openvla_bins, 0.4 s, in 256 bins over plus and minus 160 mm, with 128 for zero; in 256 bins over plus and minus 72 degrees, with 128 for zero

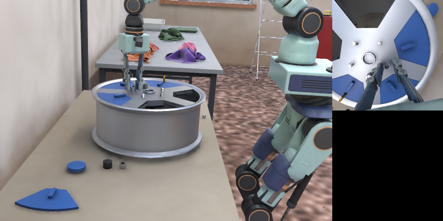R -120 -95 1347, -5 94 33, -85 13 -51, 30. Base. Camera 567, 5 -94 -33

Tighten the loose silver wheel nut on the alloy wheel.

129 128 128 126 158 138 2 128 128 128
